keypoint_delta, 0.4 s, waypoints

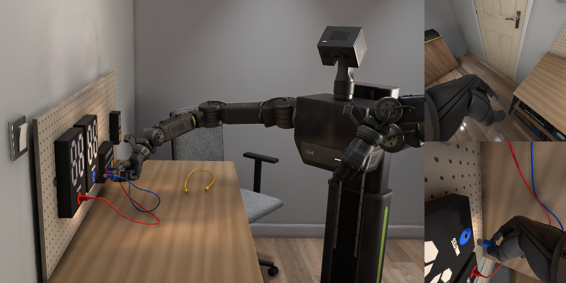R -309 503 1516, -56 1 -83, 0 100 1, 0, tips 14 31 104, 15 50 105, 6 38 53, -9 36 47, -19 35 43. L 318 373 1161, -37 84 40, 38 -26 89, 13, tips 12 -21 104, 13 -57 105, 6 -36 62, -8 -34 55, -18 -32 50. Base. Camera 654, 1 24 97, 100 -3 0

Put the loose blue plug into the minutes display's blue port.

R477501500500495500500504500t502512496i500486494m500500500r500500500l500500500 L500500500502499504498501496t500500501i500500500r500499500l500500499 B500500500
